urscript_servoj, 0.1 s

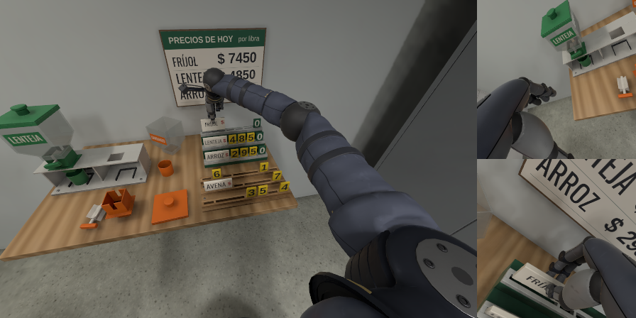R joints 92 28 -84 48 -119 67 -137, 776 -301 976, 2 -1 -100, 94 -33 2, 3, tips 15 38 124, 24 56 126, 6 57 125, -10 42 56, -22 42 51. L joints -11 120 31 107 104 -65 33, 498 354 1146, 0 0 -100, -100 0 0, 96, tips 15 12 123, 21 -106 124, 4 -106 125, -13 -107 122, -28 -104 102. Torso joints 627. Base. Head -31 41. Camera 123 -43 1347, 65 -39 -65, -51 -86 0
servoj([1.5982, 0.4903, -1.4621, 0.8339, -2.0753, 1.1639, -2.3926]) # right
rq_move(247) # right
set_thumb([0.015, 0.038, 0.124]) # right
set_index([0.024, 0.056, 0.126]) # right
set_middle([0.006, 0.057, 0.125]) # right
set_ring([-0.010, 0.042, 0.056]) # right
set_little([-0.022, 0.042, 0.051]) # right
servoj([-0.1884, 2.0877, 0.5345, 1.8661, 1.8145, -1.1354, 0.5767]) # left
rq_move(0) # left
set_thumb([0.015, 0.012, 0.123]) # left
set_index([0.021, -0.106, 0.124]) # left
set_middle([0.004, -0.106, 0.125]) # left
set_ring([-0.013, -0.107, 0.122]) # left
set_little([-0.028, -0.104, 0.102]) # left
set_torso([0.627])
set_base([0.000, 0.000, 0.0000])
set_head([-0.5374, 0.7131])

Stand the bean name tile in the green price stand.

servoj([1.5941, 0.4893, -1.4657, 0.8369, -2.0847, 1.1636, -2.3650]) # right
rq_move(255) # right
set_thumb([0.017, 0.054, 0.118]) # right
set_index([0.022, 0.047, 0.122]) # right
set_middle([0.006, 0.050, 0.122]) # right
set_ring([-0.010, 0.043, 0.056]) # right
set_base([0.000, 0.000, 0.0001])
